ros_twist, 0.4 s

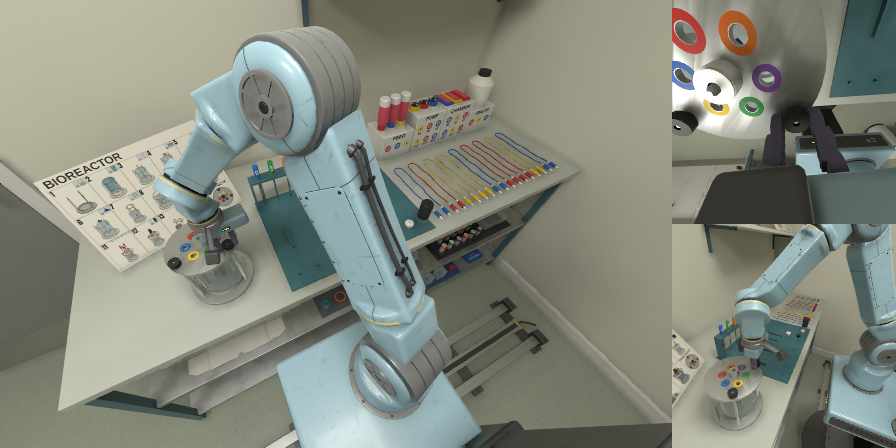R 447 234 191, 0 0 -100, 14 -99 0, 24. Base. Camera 8 151 710, 56 -28 -78, -45 -90 0

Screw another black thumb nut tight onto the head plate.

twist: {linear: {x: 0.023, y: -0.006, z: 0.000}, angular: {x: 0.00, y: 0.00, z: -2.13}}
gripper: {position: 0.000}
cmd_vel: {linear: {x: 0.000, y: 0.000}, angular: {z: 0.000}}
